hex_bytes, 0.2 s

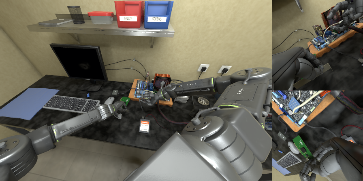R 41 485 421, -100 0 6, 0 100 1, 20, tips 12 23 104, 20 56 106, 5 56 105, -9 33 56, -18 33 51. L -82 556 377, 30 94 15, -24 22 -95, 0, tips 13 -37 103, 20 -45 105, 5 -44 105, -8 -34 48, -18 -34 44. Camera 644, 0 70 72, 100 0 0

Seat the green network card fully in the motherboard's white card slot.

8067FC89D800800800BE780080080080080080080080080080080080080080080089685C66E7A38789B1FED800800800800800800800800800800800800800800800
